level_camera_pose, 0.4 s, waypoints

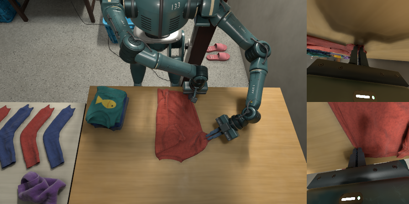R 212 837 434, 2 100 1, -100 2 0, 3. L 282 842 222, -69 66 -28, 38 0 -93, 5. Base. Camera 859, 1 90 43, 100 -2 0
R553709358502600501400502500003 L570710305431566472538500407005 B500500500

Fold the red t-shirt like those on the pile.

R552707358505600501400505500003 L569706305437574478532500405004
